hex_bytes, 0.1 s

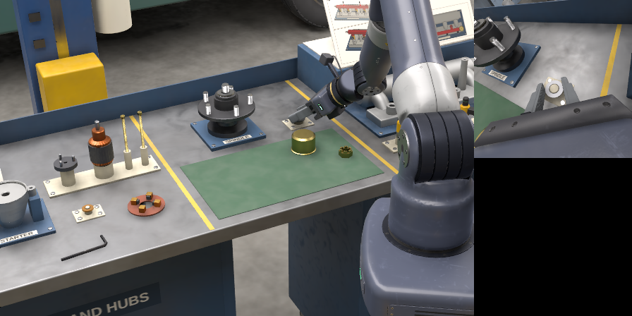R 115 885 1703, -69 60 41, 51 -1 86, 35. Base. Camera 910, -2 51 86, 100 4 0

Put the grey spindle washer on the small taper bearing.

86A7FF7BC800800800FFF800800800
